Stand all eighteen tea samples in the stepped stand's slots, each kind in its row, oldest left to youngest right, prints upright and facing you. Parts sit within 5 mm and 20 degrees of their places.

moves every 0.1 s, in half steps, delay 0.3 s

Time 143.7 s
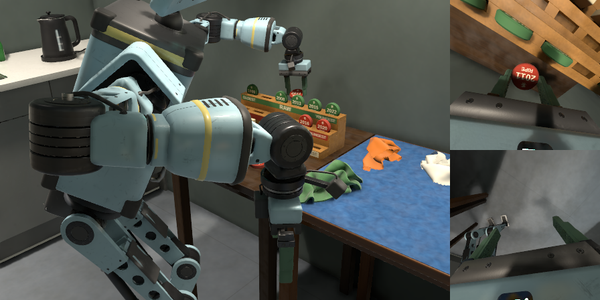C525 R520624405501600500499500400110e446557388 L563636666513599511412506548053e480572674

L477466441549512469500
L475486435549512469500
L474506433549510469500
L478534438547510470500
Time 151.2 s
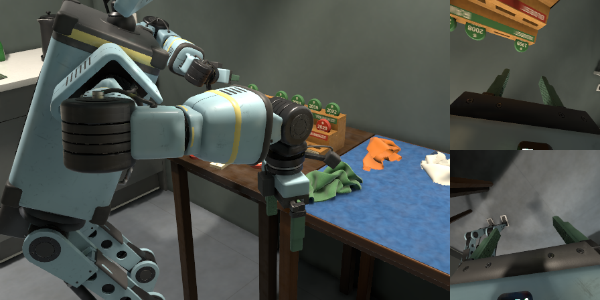C525 R523624425500600500526500404110e456557389 L500615654546532583413500549062e432574670

L500508488
L497516473498500501500e528500492
L495524456495502503500e556468476
L495528447492500505500e571446469
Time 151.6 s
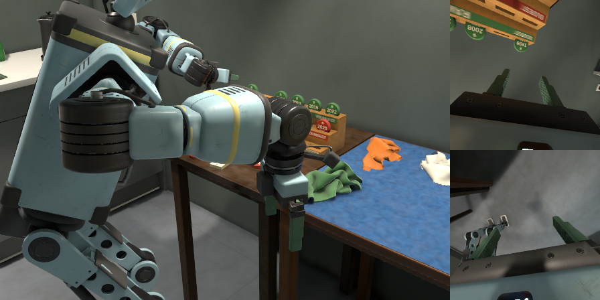C525 R523624425501600500526500404110e456557389 L499615654546532583413500549062e431574670

L493536436485500510500e574458460
L488550418476502515500e568490462
L485554405468504520500e555512467
L484556404463504524500e544522472
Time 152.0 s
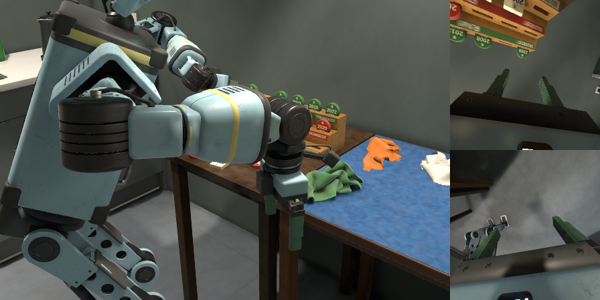C525 R523623425501600500526499404110e456557389 L498619646546536581413500550062e442568665

L485554405459504526500e534522476
L485554405458506527500e526524481
L488554406458506527500e523528483
L487556404457506525500e519534485
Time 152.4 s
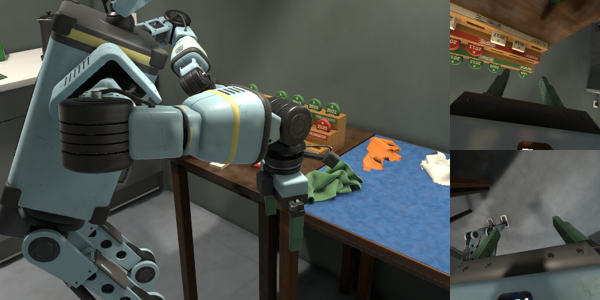C525 R523624425501600500526500404110e456557389 L495631627541558570414498551062e454569658

L485560405460506523500e521538482
L486564407463506521500e524542475
L488566418470504517500
L491560434479502511500e515556479
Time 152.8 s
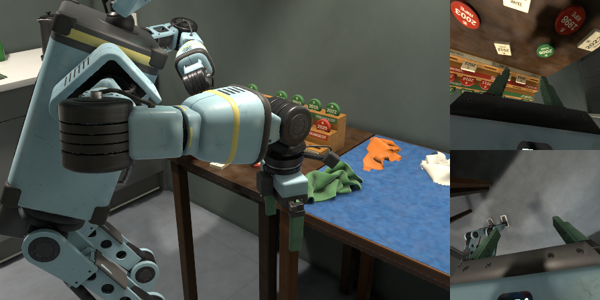C525 R523624425501600500526500404110e456557389 L491642606529583547417498555062e460575654

L495550458487502506500
L496540479
L499528491
L500516496
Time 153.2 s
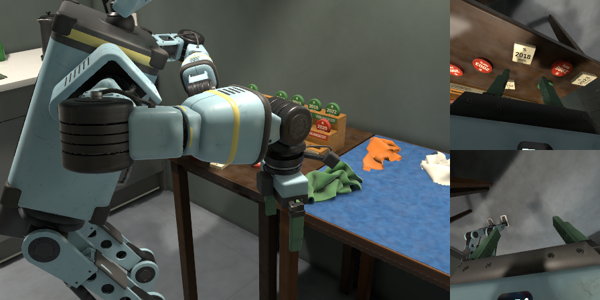C525 R523624425501600500526500404110e456557389 L488656589519594528418499558062e465585648

hold
L500502500
hold
hold
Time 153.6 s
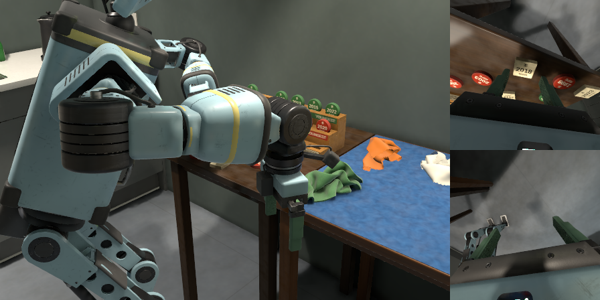C525 R523624425501600500526500404110e456557389 L487662586518595525419500558062e466591646

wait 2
L503514501498500501500
L506526501
L503530501
L502526499
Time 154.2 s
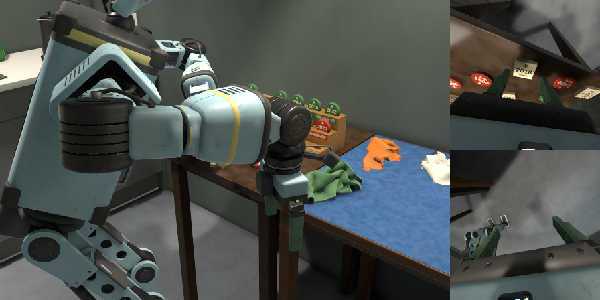C525 R523624425501600500526500404110e456557389 L488663586518595525419500558062e466591646

L500520500
L500512500
L500506500
hold
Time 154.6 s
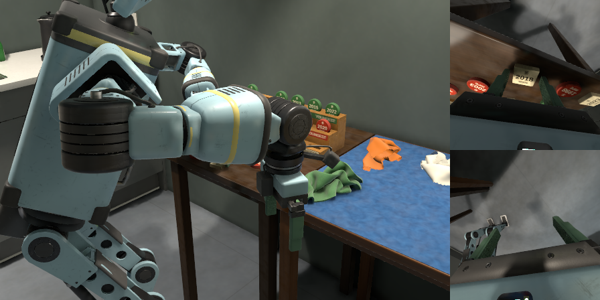C525 R523624425501600500526500404110e456557389 L488669586518595525419500558062e465594646

hold
L500500500500498500474
hold
hold
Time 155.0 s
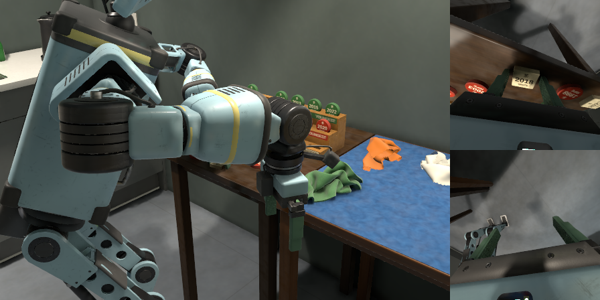C525 R523624425501600500526500404110e456557389 L488670586518595524419500558062e465595645

hold
hold
hold
L500484500
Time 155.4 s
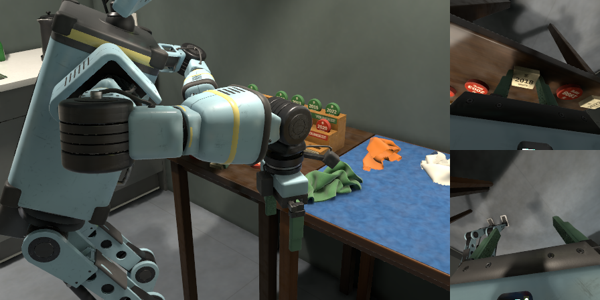C525 R523624425501600500526500404110e456557389 L488670586517595525418500558047e465595645

L504468502500504500500e502474506
L515454512504514502500
L528450522509528504500
L539458527515542505500
L543468530518552505500
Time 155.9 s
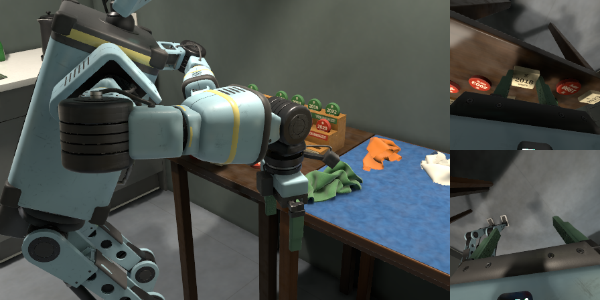C525 R523624425501600500526500404110e456557389 L489665586518595524420500560047e465593646

L541476531520556506500e504456502
L537482529523556507500e506458498
L535484525524554508500e507464496
L534486523525554510500e505468497
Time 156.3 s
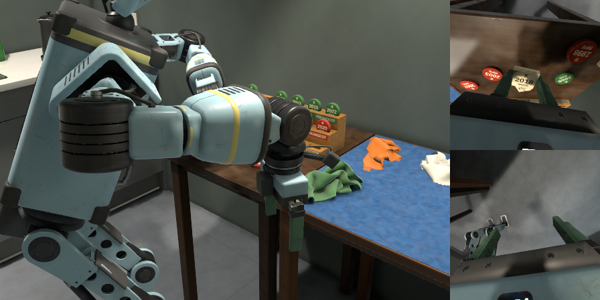C525 R523624425501600500526500404110e456557389 L497657592523593528444489582047e465583648

L531490523525554510500e506470494
L528490522528554511500e505470497
L528490522528554511500e506470491
L530490521529552512500
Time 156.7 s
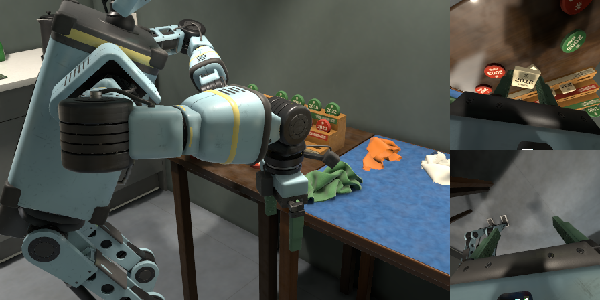C525 R523624425501600500526500404110e456557389 L505654598530589534482471594047e466575648

L529490520531552511500
L526494519532552513500
L527492521533550515500e505486492
L528492522533548515500e500494500
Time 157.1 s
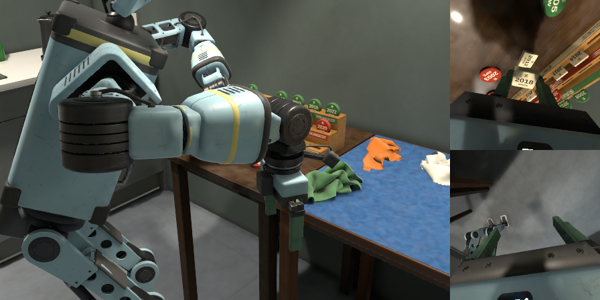C525 R523624425501600500526500404110e456557389 L511652602538584539522451585047e468569646

L527494521533548515500e498502504
L526496522536548515500e498508504
L527494521537546517500e498512504
L528494522537544517500e495514508
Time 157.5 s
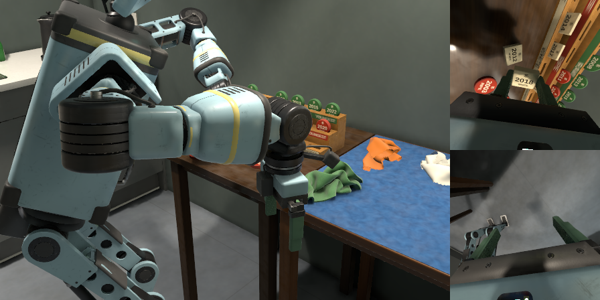C525 R523624425501600500526500404110e456557389 L517651607545578543555438556047e469566644

L528494522540544518500e495514508
L527496523540544518500e494516509
L529496524540544518500e498508501
L531498526541542519500e498508504
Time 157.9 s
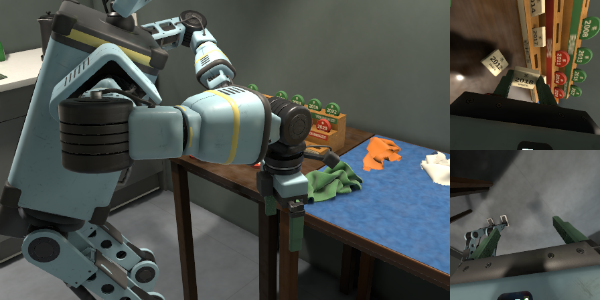C525 R523624425501600500526500404110e456557389 L523649611551572547575436516047e468568645

L532496525543540520500e495516508
L534498528543538520500e494524509
L539500532543538520500e496514505
L540504534542536521500e496516505
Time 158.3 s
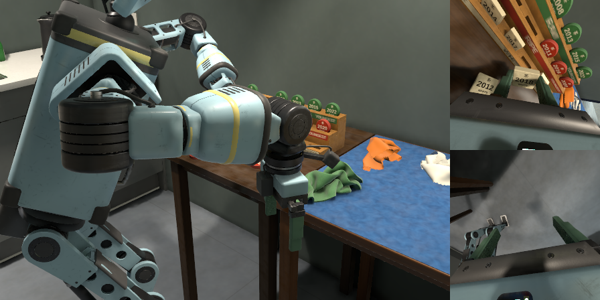C525 R523624425501600500526500404110e456557389 L530649617558565550581449472047e467570646

L540508534537530517500e500512500
L538512533529524512500e498516501
L529516524520516509500e497524502
L518522517510508505500e498524501
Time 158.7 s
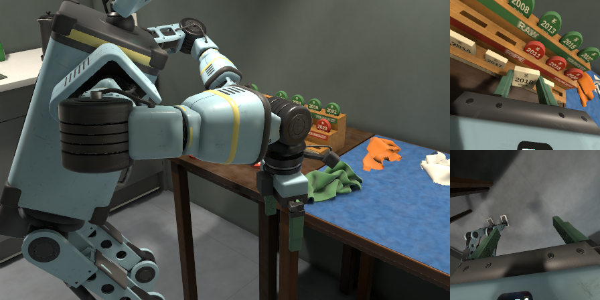C525 R523624425501600500526500404110e456557389 L538649623563557553575475439047e467574647

L511516510
L506510506
L501504502500500500500
hold
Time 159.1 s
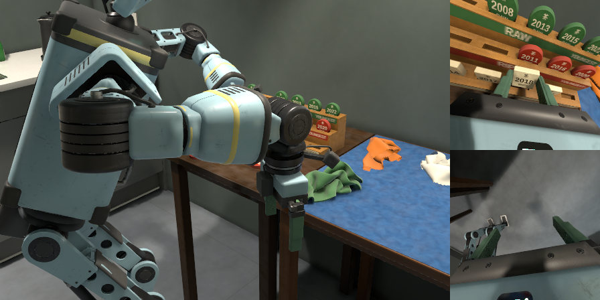C525 R523624425501600500526500404110e456557389 L544653628565554553569487429047e467579647

hold
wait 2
L502508499
L502514496
L501516497
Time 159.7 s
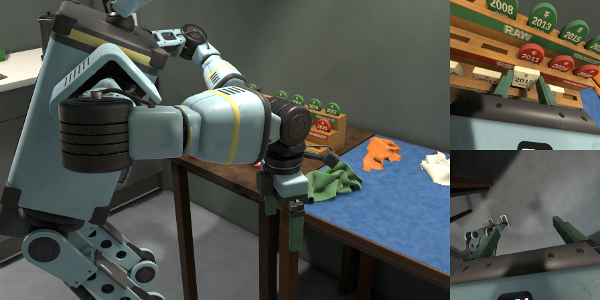C525 R523624425501600500526500404110e456557389 L544654628565554553569488429047e467580647

L500512500
L499508506
L500506507503500501500
L499508503511498498500
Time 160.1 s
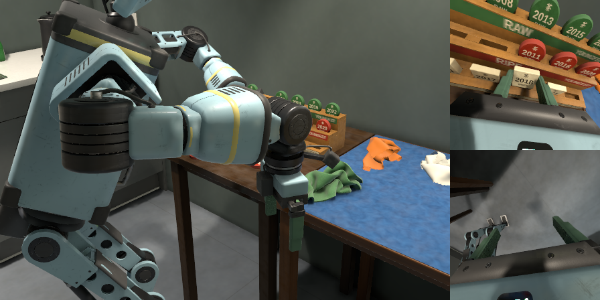C525 R523624425501600500526500404110e456557389 L544657628565554553569488429047e467581646

L498508497520496494500e513530480
L498510497525496491500e512544478
L498512494525498491500e513540475
L498510494525498491500
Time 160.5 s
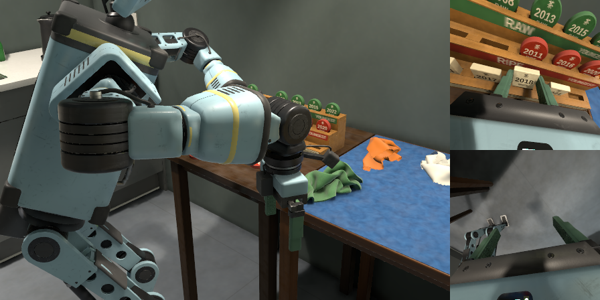C525 R523624425501600500526500404110e456557389 L544658629565550557569490429047e468583645

L498508494521498492500
L500506496513498494500
hold
hold
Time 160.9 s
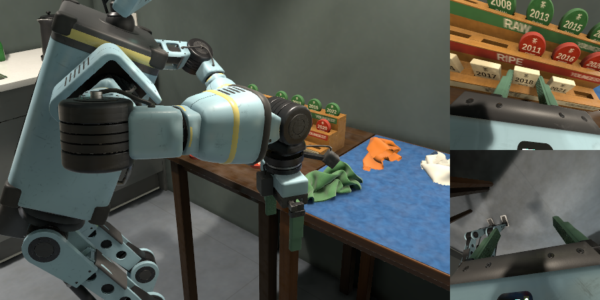C525 R523624425501600500526500404110e456557389 L544660627567534566571499429047e471591640

hold
L500500500500500500510
L500500500500500500509
hold
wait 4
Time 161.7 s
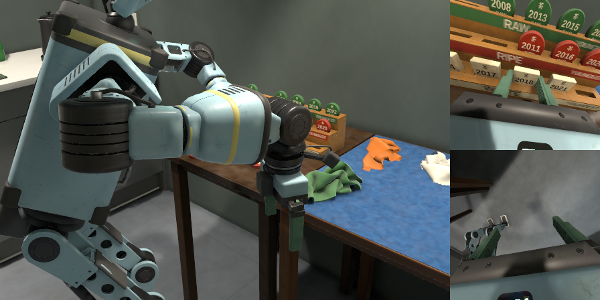C525 R523624425501600500526500404110e456557389 L544661627567531568571500430047e472593637

hold
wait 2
L492488491
L482478483498500504500
L473480479486498511500
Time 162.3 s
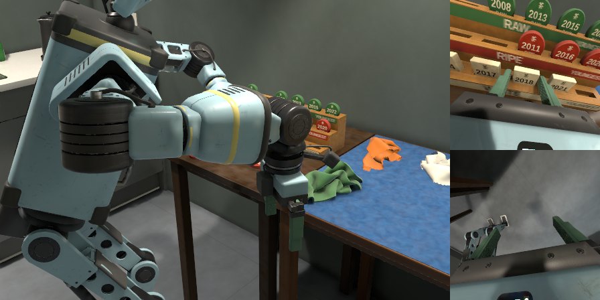C525 R523624425501600500526500404110e456557389 L544661627567531568571500430056e472593637

L467492481471494521506
L467500485459490528500
L465506486450488534500
L467506485447490536500e468470539
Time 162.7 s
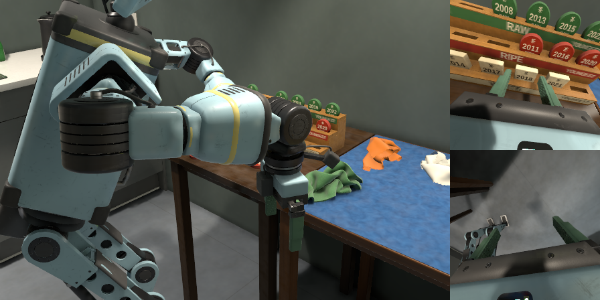C525 R523624425501600500526500404110e456557389 L540658624565536566571500430056e471590639

L469508484445490537500e469474536
L470508486445488537500e470482531
L470508486447488536500
L470504483447490536500
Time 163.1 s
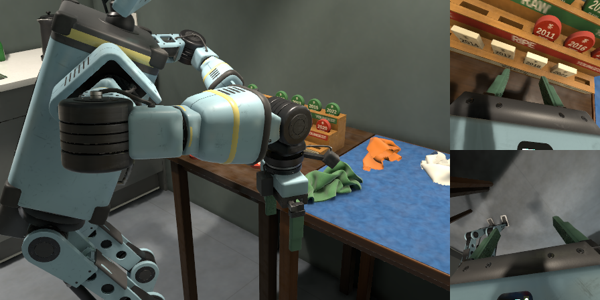C525 R523624425501600500526500404110e456557389 L532658620545575549578495437062e465584648

L467506481445490537500
L465502482444488535500
L465502482449488535500
L468504483455490531500
